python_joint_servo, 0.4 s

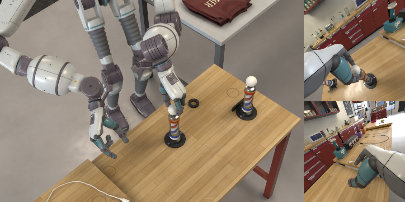R joints 47 60 -52 110 -5 -58 147, 740 -362 146, 68 36 -64, 47 -88 0, 38, tips 21 18 153, 21 98 155, 9 54 93. L joints 52 -8 -33 96 164 97 -141, 740 -112 215, 1 0 -100, -98 -17 -1, 22, tips 22 -29 153, 22 -86 154, 9 -56 78. Torso joints 486. Base. Camera 1676 -664 1565, -57 28 -77, 51 86 -6
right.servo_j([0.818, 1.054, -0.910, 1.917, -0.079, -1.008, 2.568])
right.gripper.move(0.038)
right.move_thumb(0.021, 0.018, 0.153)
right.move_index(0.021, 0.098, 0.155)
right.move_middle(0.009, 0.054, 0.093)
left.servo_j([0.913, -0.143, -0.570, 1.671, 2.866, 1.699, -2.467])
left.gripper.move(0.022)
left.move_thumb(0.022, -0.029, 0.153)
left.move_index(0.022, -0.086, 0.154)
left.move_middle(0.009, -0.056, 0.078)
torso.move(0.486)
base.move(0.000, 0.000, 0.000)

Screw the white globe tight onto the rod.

right.move_thumb(0.021, 0.017, 0.153)
left.servo_j([0.911, -0.141, -0.572, 1.672, 2.869, 1.694, -2.470])
left.gripper.move(0.024)
left.move_thumb(0.022, -0.027, 0.153)
left.move_index(0.022, -0.088, 0.154)
